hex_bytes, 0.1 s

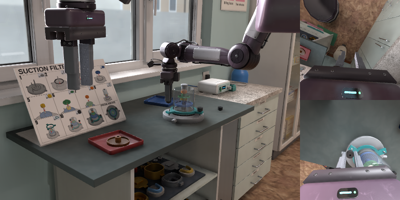R 84 328 1314, 0 100 0, 32 0 95, 23. L -122 103 533, 0 100 0, -37 0 -93, 30. Base. Camera 438, 0 25 97, 100 -1 0

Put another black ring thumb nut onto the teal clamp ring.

7F18157FE8117F27B8E3C8058007FF800800800B97800800800
